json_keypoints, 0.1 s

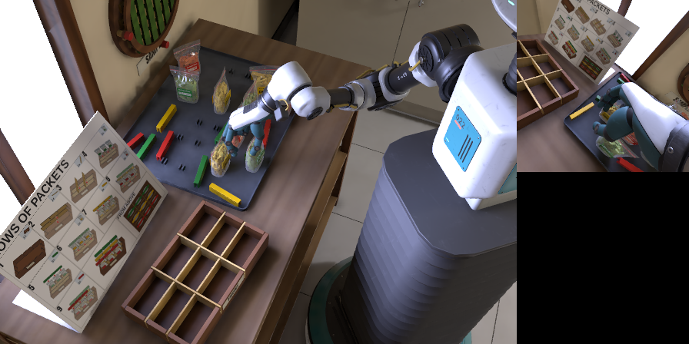R 422 -301 959, 11 24 -96, 93 -36 1, 30, tips 16 25 124, 24 70 125, 6 69 125, -10 40 67, -22 39 60. Base. Camera 645 506 2044, -18 -55 -82, -95 30 0
{"arm": {"points": [409.8, -329.9, 1074.6, 399.2, -292.1, 958.5, 445.7, -310.0, 959.2], "thumb": [15.5, 24.6, 123.9], "index": [23.9, 69.8, 125.2], "middle": [6.4, 69.1, 125.2], "ring": [-9.7, 40.5, 66.5], "little": [-21.6, 38.9, 59.9]}, "base": [0.0, 0.0, 0.000]}

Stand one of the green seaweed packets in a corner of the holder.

{"arm": {"points": [409.6, -329.8, 1074.6, 398.9, -292.1, 958.5, 445.5, -310.0, 959.1], "thumb": [15.6, 24.7, 124.0], "middle": [5.6, 68.9, 125.3], "ring": [-9.7, 40.5, 66.6], "little": [-20.6, 39.1, 59.1]}, "base": [1.0, 0.1, -0.084]}
